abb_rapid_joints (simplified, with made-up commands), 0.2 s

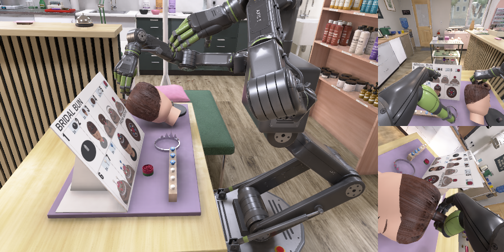R joints 82 26 -54 70 88 -83 -44, 594 -100 898, 19 -3 -98, 17 99 0, 20, tips 15 30 124, 24 65 125, 6 64 125, -10 42 56, -22 42 51. L joints 119 52 -52 124 92 -103 106, 358 149 1139, 30 -53 -80, -92 -37 -10, 96, tips 15 12 123, 21 -106 124, 4 -106 125, -13 -107 122, -28 -104 102. Torso joints 235. Base. Camera 415 928 1285, -7 -88 -47, -100 6 3
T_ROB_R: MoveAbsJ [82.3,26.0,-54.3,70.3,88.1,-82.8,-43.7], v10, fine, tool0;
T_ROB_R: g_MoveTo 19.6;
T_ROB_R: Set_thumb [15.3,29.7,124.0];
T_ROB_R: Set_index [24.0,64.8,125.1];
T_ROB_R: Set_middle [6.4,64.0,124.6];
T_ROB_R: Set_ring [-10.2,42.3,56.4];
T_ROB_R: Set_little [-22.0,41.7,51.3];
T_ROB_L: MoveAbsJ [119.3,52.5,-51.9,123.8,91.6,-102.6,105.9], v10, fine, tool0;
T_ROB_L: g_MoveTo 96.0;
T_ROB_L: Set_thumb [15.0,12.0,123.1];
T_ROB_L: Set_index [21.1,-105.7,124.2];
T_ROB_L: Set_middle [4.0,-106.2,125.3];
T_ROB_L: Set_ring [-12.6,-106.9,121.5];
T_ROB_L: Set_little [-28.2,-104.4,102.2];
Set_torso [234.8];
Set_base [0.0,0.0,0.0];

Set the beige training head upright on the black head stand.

T_ROB_R: MoveAbsJ [83.1,26.7,-53.9,71.7,86.4,-81.4,-44.6], v100, fine, tool0;
T_ROB_R: g_MoveTo 4.7;
T_ROB_R: Set_thumb [19.9,66.6,105.9];
T_ROB_R: Set_index [20.8,43.8,117.2];
T_ROB_R: Set_middle [5.2,45.1,115.5];
T_ROB_R: Set_ring [-10.8,42.8,55.9];
T_ROB_R: Set_little [-21.7,41.7,51.2];
